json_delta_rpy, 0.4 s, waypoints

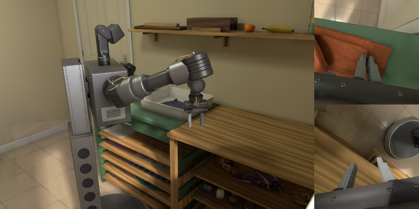R 432 -290 142, 0 0 -100, -98 22 0, 48. L 364 887 19, -9 26 -96, 92 40 2, 6. Base. Camera -150 -1420 704, 30 89 -34, 94 -33 -4

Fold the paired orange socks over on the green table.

{"right": {"position": {"x": 0.2, "y": 0.9, "z": 0.3}, "rotation": {"roll": -0.1, "pitch": 0.0, "yaw": 0.0}}, "left": {"position": {"x": -3.7, "y": -1.0, "z": -5.1}, "rotation": {"roll": 0.0, "pitch": 0.5, "yaw": -0.1}, "grip": 0.07}}
